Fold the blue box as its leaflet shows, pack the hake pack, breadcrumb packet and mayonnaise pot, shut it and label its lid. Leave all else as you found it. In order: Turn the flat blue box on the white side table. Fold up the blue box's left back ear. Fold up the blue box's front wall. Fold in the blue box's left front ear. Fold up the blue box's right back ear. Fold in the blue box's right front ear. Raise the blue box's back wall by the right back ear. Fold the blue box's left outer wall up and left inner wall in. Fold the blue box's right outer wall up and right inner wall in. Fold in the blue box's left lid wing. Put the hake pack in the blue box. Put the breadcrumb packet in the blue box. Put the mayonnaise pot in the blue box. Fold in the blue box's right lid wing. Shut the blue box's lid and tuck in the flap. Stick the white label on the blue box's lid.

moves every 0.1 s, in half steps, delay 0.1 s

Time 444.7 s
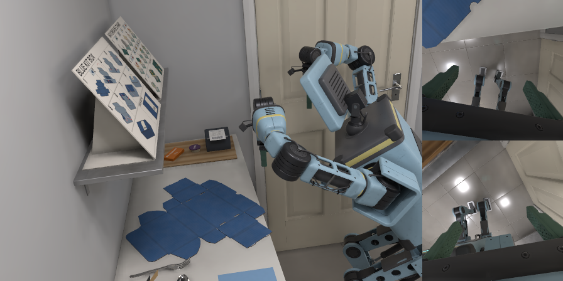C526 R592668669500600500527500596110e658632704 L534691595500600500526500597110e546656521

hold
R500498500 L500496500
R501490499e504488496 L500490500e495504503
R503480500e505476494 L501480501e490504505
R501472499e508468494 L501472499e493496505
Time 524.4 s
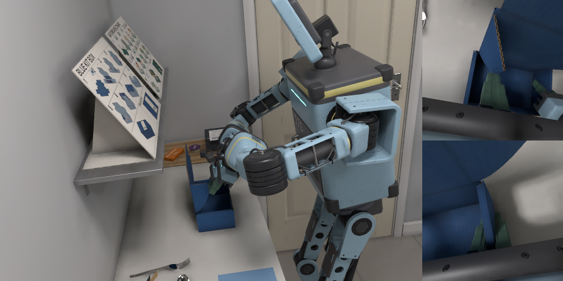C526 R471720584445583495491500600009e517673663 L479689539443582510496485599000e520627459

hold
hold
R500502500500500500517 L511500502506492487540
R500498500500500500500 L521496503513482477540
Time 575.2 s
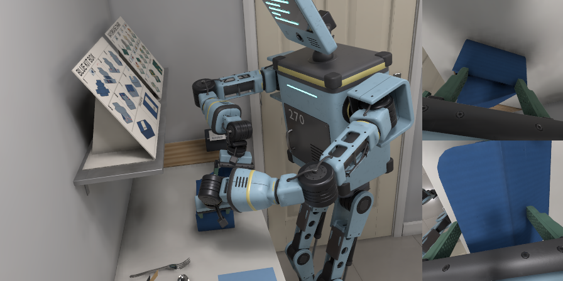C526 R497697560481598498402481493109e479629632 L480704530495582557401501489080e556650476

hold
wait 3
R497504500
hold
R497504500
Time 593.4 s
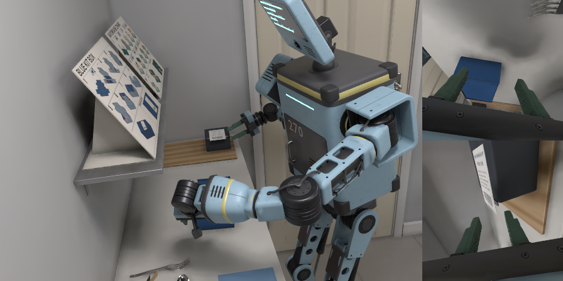C526 R500700674408535483535594506040e615686643 L470695507505583556400500509080e540644452

hold
hold
hold
R499498501
R499496501
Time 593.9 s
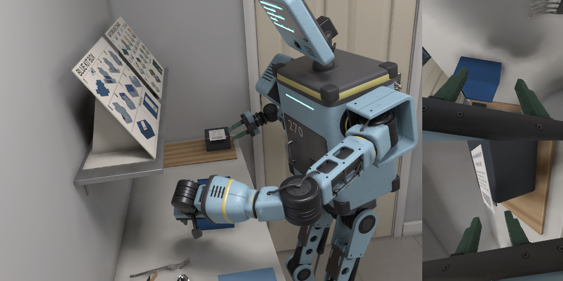C526 R500700674408536483535593506040e615686643 L470695507505583556400500509080e540644452

hold
hold
hold
R474512499496502513496
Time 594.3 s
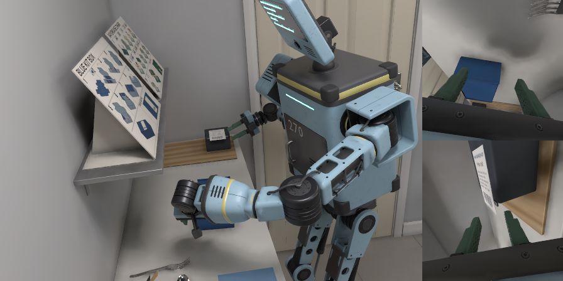C526 R500700675408536484535593507040e616686643 L470695507505583556400500509080e540644452

R450524496496502526500
R452520494496500523500
R466512496498500511494
R481504497500500506500
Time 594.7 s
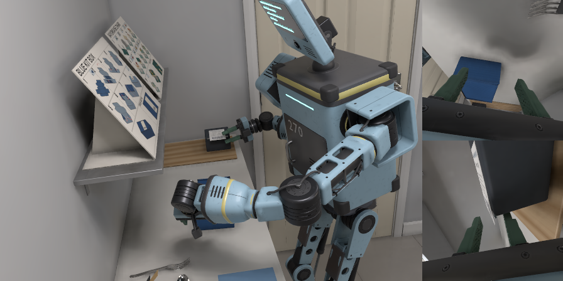C526 R491704674404522483521598504030e607694639 L470695507505583556400500509080e540644452

R491500498
R496500499
hold
hold
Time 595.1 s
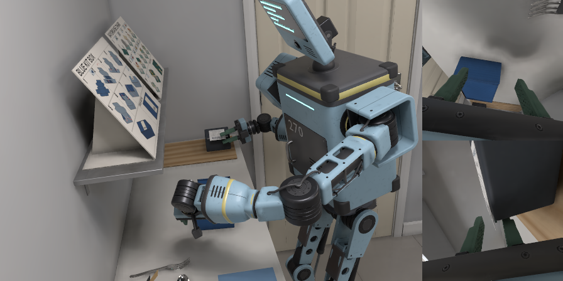C526 R490704673404521483520598504030e606695639 L470695507505583556400500509080e540644452

R500500500500500500470
hold
hold
hold
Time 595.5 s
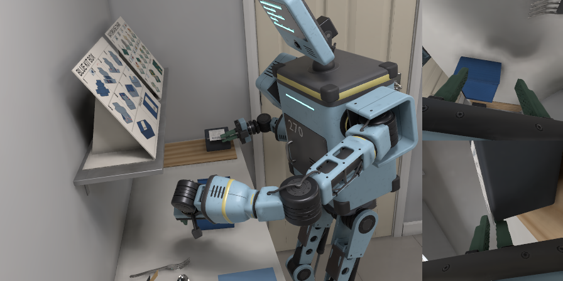C526 R489704673404521483520598504004e605695639 L470695507505583556400500509080e540644452

hold
hold
R500492503487500502500
R502478504473500506500
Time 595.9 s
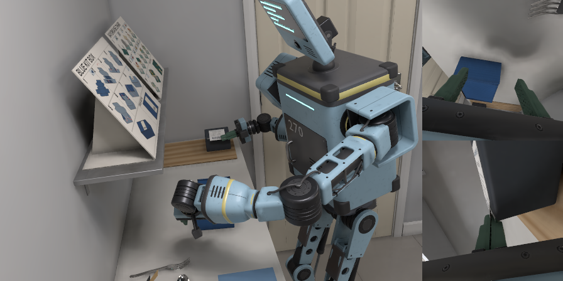C526 R489703673403519482519598500000e605695639 L470695507505583556400500509080e540645452

R502470507469502507500
R500470508472502507500
R501470511476502503500
R499470510480500501500
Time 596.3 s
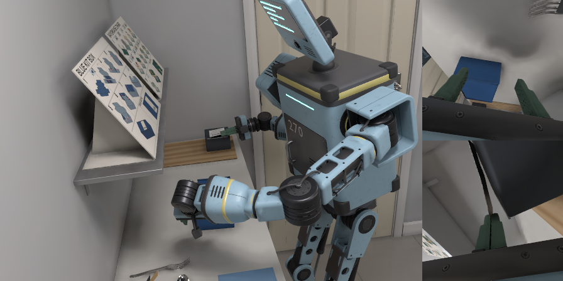C526 R490697675403511480515597480000e605695641 L470695507505583556400500509080e540644452

R499470510486500501500
R499472510490500499500
R501472511
R501472511 L502498507500500500460
